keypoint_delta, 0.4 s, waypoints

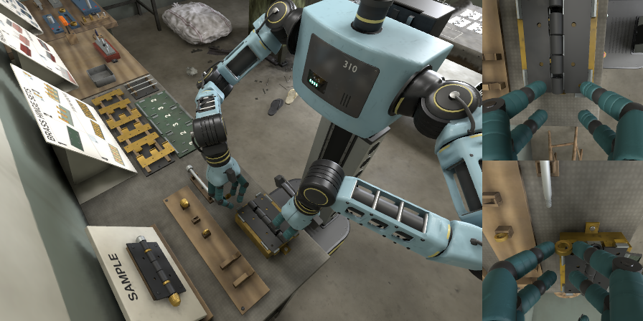R -24 648 377, 20 95 -25, 78 0 62, 16, tips 19 -15 131, 19 17 131, -19 15 131, -19 -15 131. L 126 635 289, -12 99 7, 79 5 61, 35, tips 18 26 131, 19 -25 131, -19 -25 131, -19 26 131. Base. Camera 1565, 1 79 62, 100 -1 0

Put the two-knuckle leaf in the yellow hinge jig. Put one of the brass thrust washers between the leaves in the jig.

R572508482504498502497499497t500501499i500498500m500500500r500500500 L568501414444493505474488527t500491499i500513497m500513497r500486497 B500500500
